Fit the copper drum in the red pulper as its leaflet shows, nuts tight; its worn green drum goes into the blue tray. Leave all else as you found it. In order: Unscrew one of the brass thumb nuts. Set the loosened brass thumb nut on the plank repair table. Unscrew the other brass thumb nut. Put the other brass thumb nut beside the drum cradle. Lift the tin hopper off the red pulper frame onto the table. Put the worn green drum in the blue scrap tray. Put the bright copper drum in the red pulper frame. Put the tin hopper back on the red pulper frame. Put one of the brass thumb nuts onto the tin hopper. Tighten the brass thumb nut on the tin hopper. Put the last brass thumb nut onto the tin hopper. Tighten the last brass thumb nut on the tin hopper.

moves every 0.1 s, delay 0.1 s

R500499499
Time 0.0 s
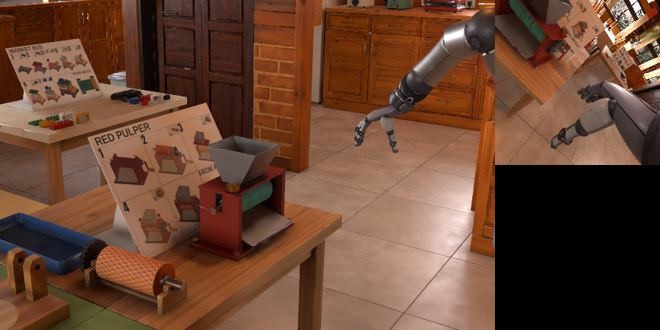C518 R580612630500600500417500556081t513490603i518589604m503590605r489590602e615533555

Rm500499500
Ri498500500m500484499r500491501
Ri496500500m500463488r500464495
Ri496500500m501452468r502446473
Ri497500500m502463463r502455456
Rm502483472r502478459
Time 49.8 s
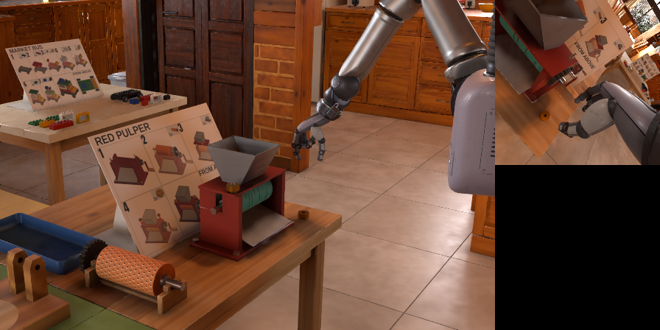C518 R539619632507599490412511546029t513510604i513567605m505536562r491534555e597512609

hold
hold
hold
B497503501
B491510505
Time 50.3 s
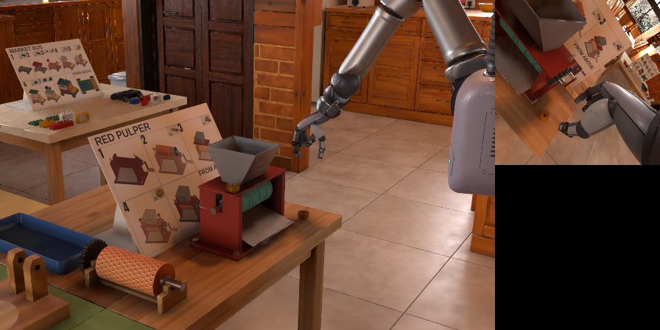C518 R539618631507599490412511546029t513511604i513567605m505536562r491534555e597512609

B482520510
B474529514
B467536517
B461542520
B457546522
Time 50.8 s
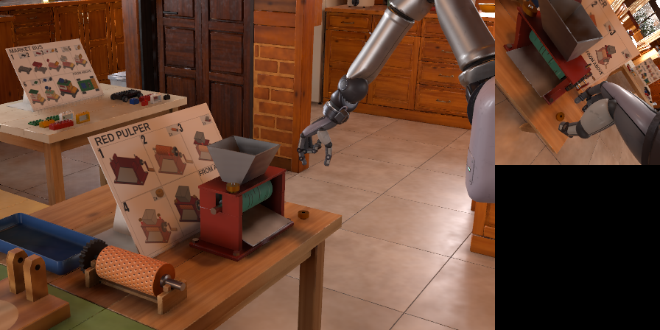C518 R543618611508599491410511542029t513510604i513567605m505536562r491534555e603512588

B455548524
B455548524
B457546523
B460543521
B465537518
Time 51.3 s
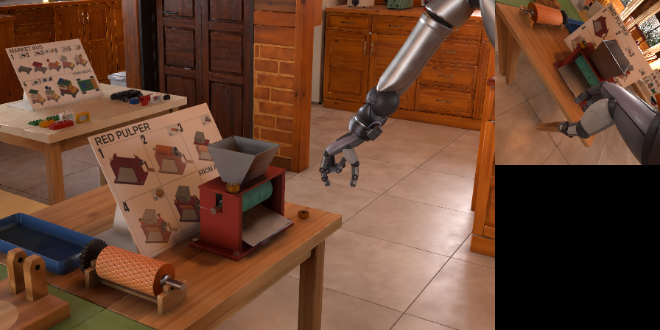C518 R553618574508599491407511534029t513510604i513567605m505536562r491534555e615512557

B472531515
R499500501 B480522511
B488513507
B498505504
B511501506
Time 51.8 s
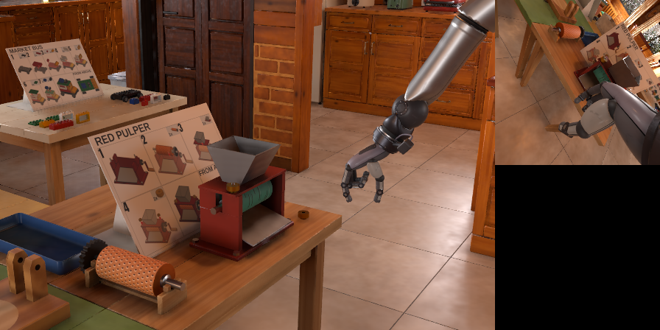C518 R560618556509599492405511530029t513510604i513567605m505536562r491534555e620512544

B526501513
B540504520
B552506526
B558506530
B560506532
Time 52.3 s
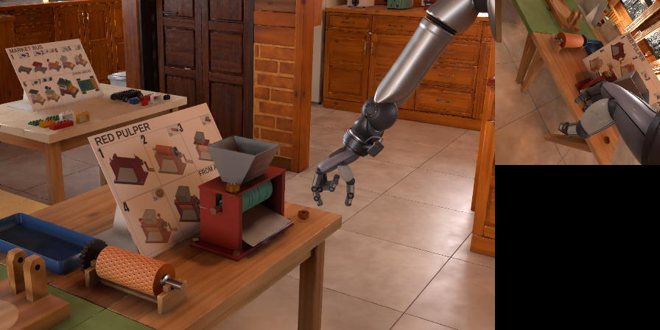C518 R536618549509599492403511524029t513510604i513567605m505536562r491534555e593512540

B557506531
B551506527
B540504521
B527502514
hold
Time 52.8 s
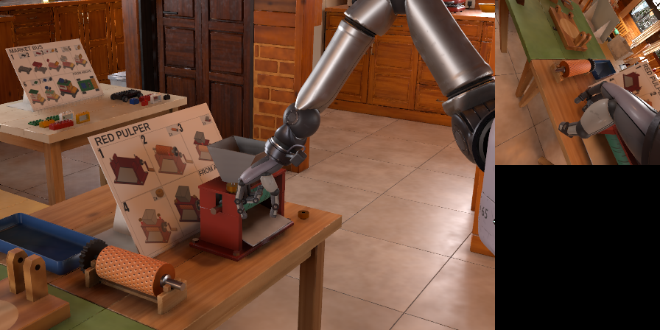C518 R501619535510599493402511514029t513511604i513567605m505536562r491534555e563512533

hold
hold
hold
hold
hold
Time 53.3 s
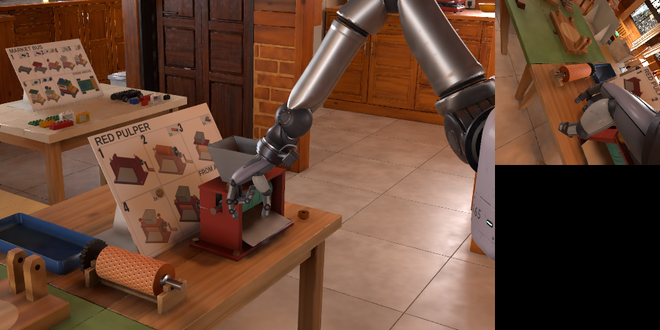C518 R501618534510599493402511514029t513510604i513567605m505536562r491534555e563512533

hold
hold
R499497506501508501500
R497495513503515502500
R495493520504522502500
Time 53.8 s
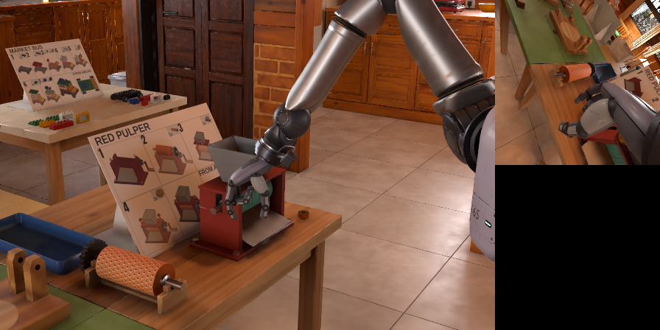C518 R501618535510599493402511515029t513510604i513567605m505536562r491534555e563512532

R495492522505524502500
R494491523505525502500
R494491523505525502500
R494491522506525502500
R494492522506525501500
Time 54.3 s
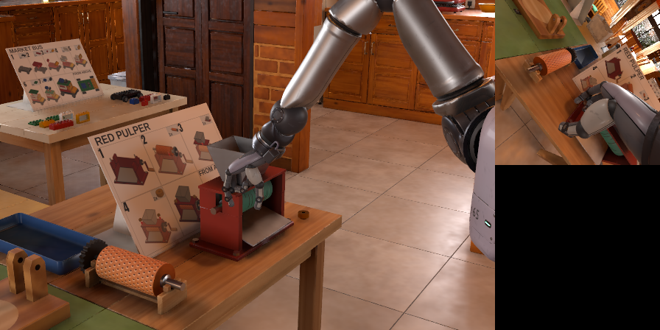C518 R498615545505600497413506548029t513511604i513567605m505536562r491534555e557510516

R494492522506525501500
R494492522505525500500
R494492522505525500500
R493492522506525500500
R493491522506525500500
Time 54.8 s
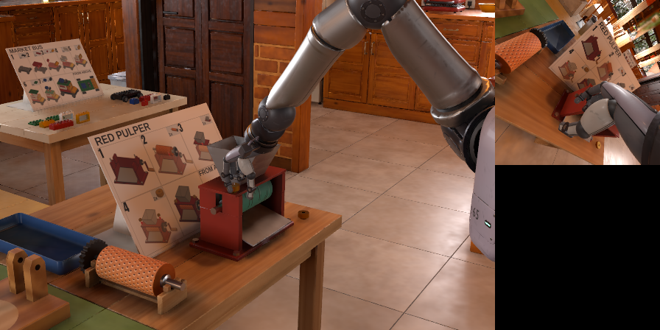C518 R496613553505600502432502573029t513510604i513567605m505536562r491534555e549516499

R493491521506525499500
R493491521505525499500
R493492520505525498500e479547479
R493492521505525498500e481543490
R493492522506525497500e482540499
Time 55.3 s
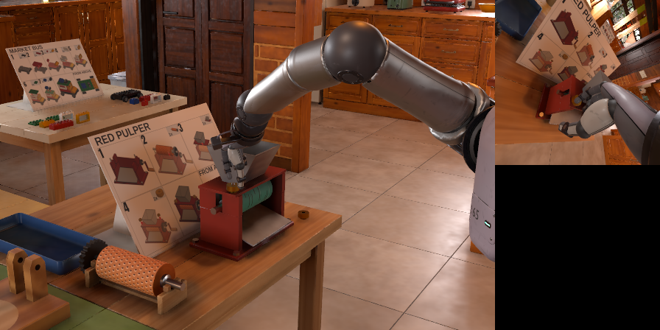C518 R493609563508599506463497593029t513511604i513567605m505536562r491534555e537538482

R494491523506525497500e482538507
R494491523505525497500
R494492523505525497500
R494492523504525497500
R494492523504525497500
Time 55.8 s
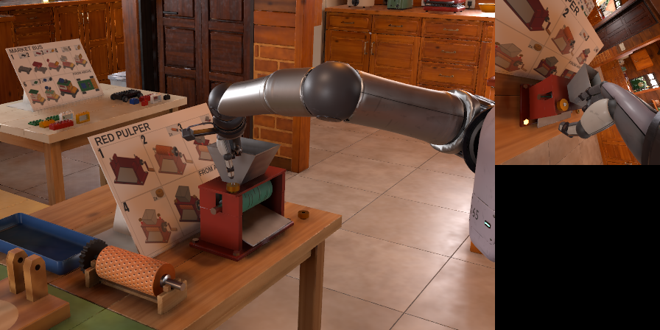C518 R490606573515598509496492600029t513511604i513567605m505536562r491534555e531551488

R495492521504523497500
R497494515503517497500
R499496508
hold
hold
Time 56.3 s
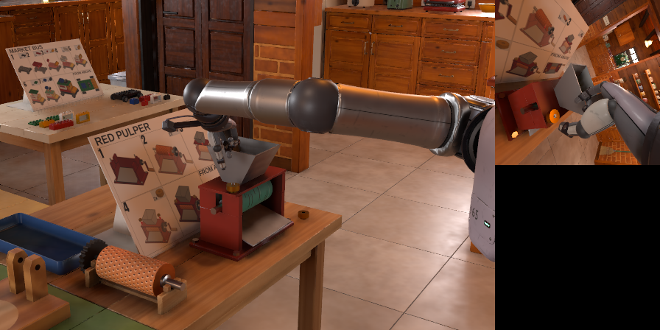C518 R489604579521597508521488597029t513511604i513567605m505536562r491534555e528556498

hold
hold
R502509500
R504518501
R506527501
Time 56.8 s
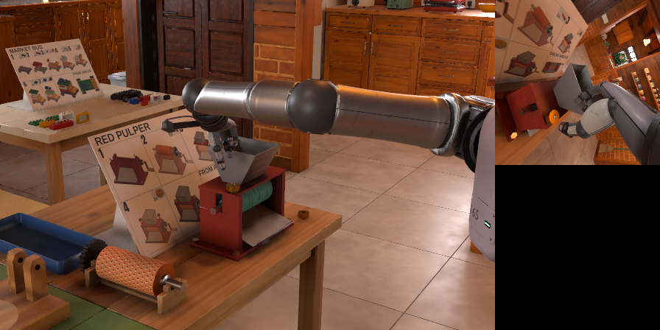C518 R489607580522597508521488597029t513510604i513567605m505536562r491534555e528557498

R507530502500500501500
R507529501
R506525500
R500521496
R495517493
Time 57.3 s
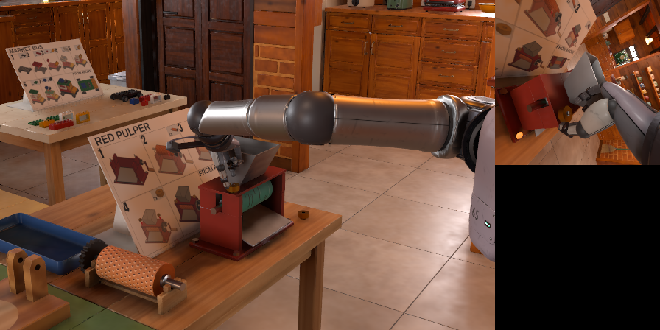C518 R491618580521597508521488597029t513511604i513567605m505536562r491534555e527562498

R489511490
R488506488
R489501483
R492499477
R502498474e503499479
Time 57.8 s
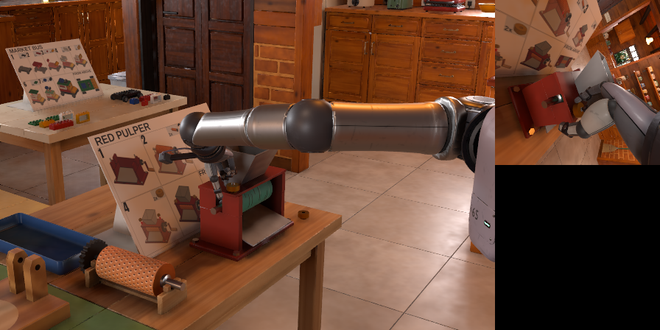C518 R486621575521598508521488597030t513511604i513569605m505536562r491534555e527564497

R513498475e505497472
R524498484i498495500e506497472
R531499496i498495500e505495480
R527499511i498499500
R518499522i498502500
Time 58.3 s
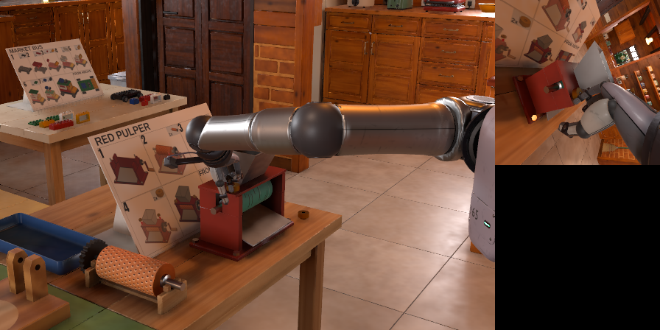C518 R493620570520598508521488597026t513510604i514562605m505536562r491534555e529563488

R503500526i498505500
R490500526i498510500
R479500518i499512501
R470500506i500511500
R474500490i501503500
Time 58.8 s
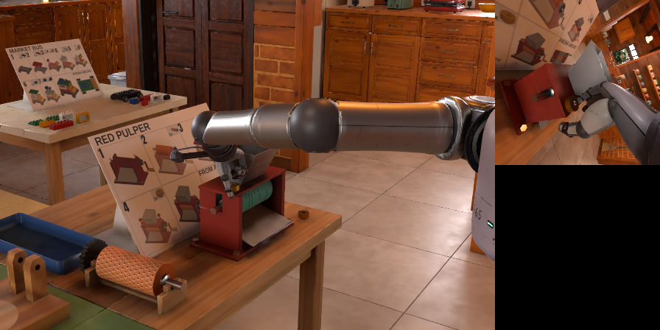C518 R490621578521598507522488597031t513511604i511571605m505536562r491534555e527564497

R485498478
R501497473i501498500
R513498476i501496500
R523499485i500492500
R530499496i497490500
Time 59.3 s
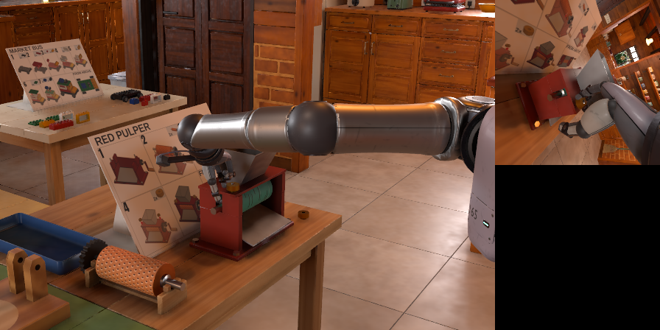C518 R487620570520598508520488597031t513510604i516571605m505536562r491534555e528563491

R529499511i496494500
R520499522
R505500527
R491500525i498508501
R479500517i499513501
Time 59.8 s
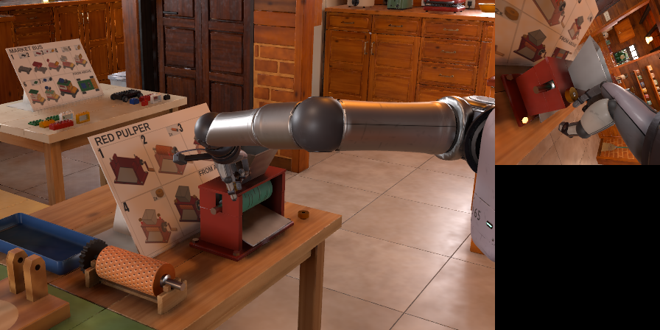C518 R495620575521597507522488597024t513510604i512558605m505536562r491534555e528562492

R469500507i499513501e497511520
R472501491i501505500
R483499478500499500500i502500500
R501497473i501498500
R514497476i501497500
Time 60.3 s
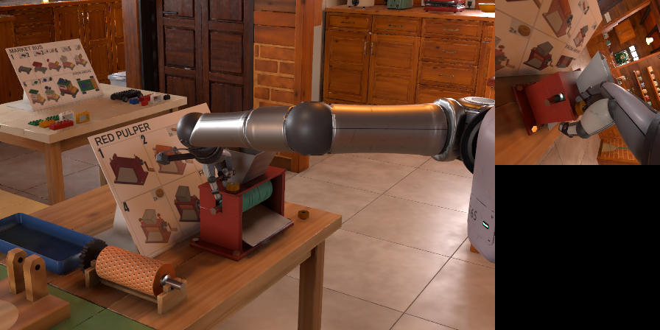C518 R486620573521597508521488597032t513510604i513574605m505536562r491534555e527565495

R524499486i500494500
R530499497i499493500
R528499511i498497499
R519499523i498501499
R504500527i497505500
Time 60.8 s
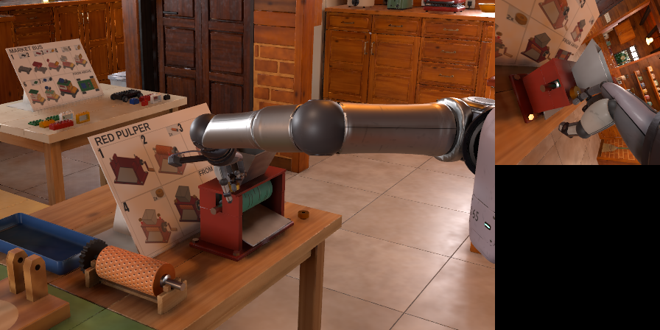C518 R494620571521598508520488597024t513510604i514558604m505536562r491534555e529562489

R491500526i497511501
R479501518i498516502
R470501509i498519502
R469502494i500511500
R481500480
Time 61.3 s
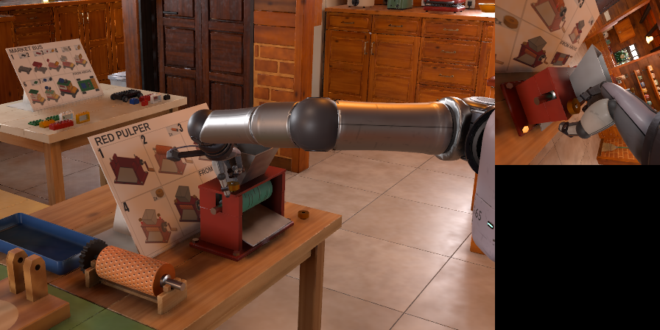C518 R489620577521598507521488597032t513511604i510574605m505536562r491534555e527564496

R500497473i502496500
R514496475i501494500
R524498486i500490500e506495473
R530499497i497489500
R529499511i497494499
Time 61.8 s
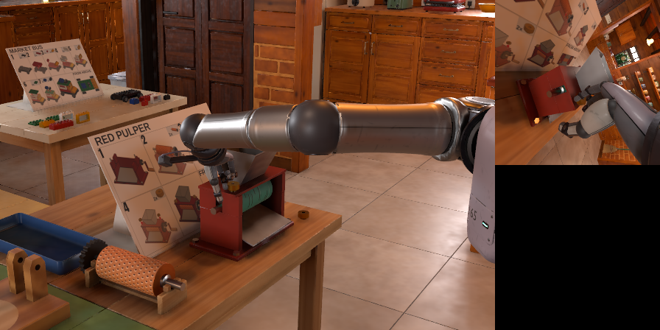C518 R489620569521598508520488597029t513510604i515566605m505536562r491534555e528563491

R519499523i498500500
R505500531i498503500
R494500534i498508501
R489500528i499514502
Ri499515501
